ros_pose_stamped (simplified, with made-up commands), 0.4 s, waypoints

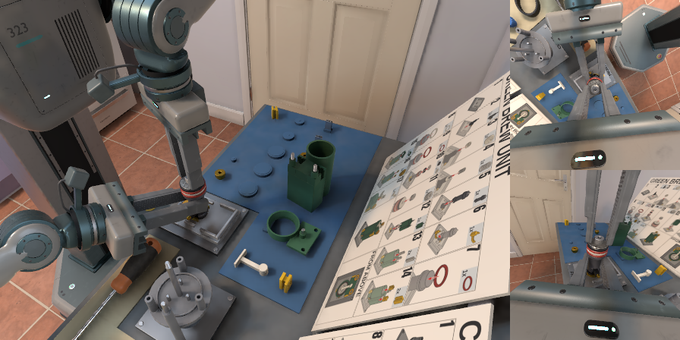R 486 -80 55, 39 86 -34, 91 -42 0, 29. L 487 -79 118, 0 0 -100, -91 40 0, 27. Camera 808 -386 538, -38 61 -70, 87 49 -4
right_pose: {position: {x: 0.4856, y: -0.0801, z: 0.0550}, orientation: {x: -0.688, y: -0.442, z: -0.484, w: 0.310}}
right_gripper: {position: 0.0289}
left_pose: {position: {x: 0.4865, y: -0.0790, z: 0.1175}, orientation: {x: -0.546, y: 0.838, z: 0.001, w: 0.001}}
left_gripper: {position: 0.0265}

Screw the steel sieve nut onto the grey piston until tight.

right_pose: {position: {x: 0.4856, y: -0.0800, z: 0.0550}, orientation: {x: -0.688, y: -0.443, z: -0.485, w: 0.309}}
right_gripper: {position: 0.0197}
left_pose: {position: {x: 0.4868, y: -0.0792, z: 0.1176}, orientation: {x: -0.543, y: 0.840, z: -0.002, w: 0.001}}
left_gripper: {position: 0.0163}
